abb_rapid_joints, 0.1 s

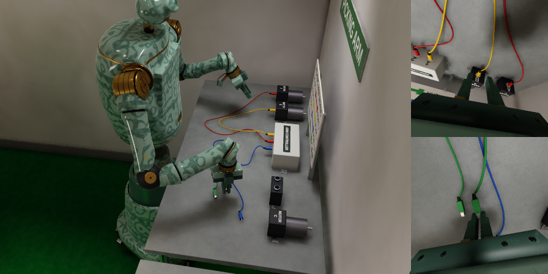R joints 20 36 -29 108 85 -127 148, 393 -263 842, -1 2 -100, 93 36 0, 7. L joints 0 28 -2 132 53 -110 64, 418 306 937, 56 4 -83, -15 99 -5, 30. Torso joints 380. Base. Camera 522 -1309 1932, -15 77 -62, 98 19 -1
T_ROB_R: MoveAbsJ [20.5,35.5,-28.6,107.6,85.2,-126.7,148.3], vmax, fine, tool0;
T_ROB_R: g_MoveTo 6.8;
T_ROB_L: MoveAbsJ [0.1,28.3,-2.3,132.4,53.3,-109.5,64.3], vmax, fine, tool0;
T_ROB_L: g_MoveTo 29.5;
Set_torso [379.8];
Set_base [0.0,0.0,0.0];

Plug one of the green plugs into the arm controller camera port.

T_ROB_R: MoveAbsJ [22.4,35.8,-27.8,112.3,90.6,-126.2,139.6], vmax, fine, tool0;
T_ROB_R: g_MoveTo 0.0;
T_ROB_L: MoveAbsJ [2.5,22.5,-8.0,133.9,53.9,-113.8,69.9], vmax, fine, tool0;
Set_base [0.1,0.0,0.0];
